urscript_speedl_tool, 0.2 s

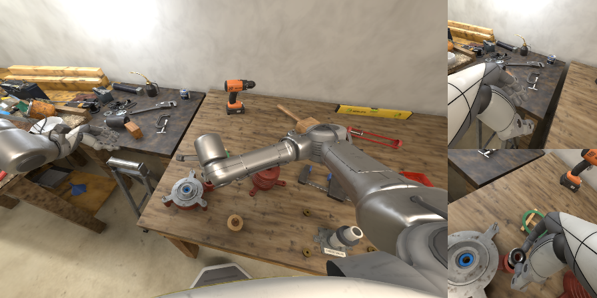R -67 559 349, -8 97 -23, 2 23 97, 12, tips 16 31 122, 18 70 123, 7 49 68, -11 46 60. L -388 424 398, 54 77 35, 54 0 -84, 34, tips 14 -26 134, 26 -76 135, 7 -76 136, -11 -43 71. Base. Camera 689, 0 76 65, 100 0 0

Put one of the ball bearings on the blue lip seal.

speedl(in_tool([0.167, -0.055, 0.103, 0.13, -0.30, -0.57]), a=5) # right
rq_move(255) # right
set_thumb([0.000, 0.000, 0.000]) # right
set_index([0.000, 0.000, 0.000]) # right
set_middle([0.000, 0.000, 0.000]) # right
set_ring([0.000, 0.000, 0.000]) # right
speedl(in_tool([0.000, 0.000, 0.000, 0.00, 0.00, 0.00]), a=5) # left
rq_move(172) # left
set_thumb([0.000, 0.000, 0.000]) # left
set_index([0.000, 0.000, 0.000]) # left
set_middle([0.000, 0.000, 0.000]) # left
set_ring([0.000, 0.000, 0.000]) # left
set_base([0.000, 0.000, 0.00])
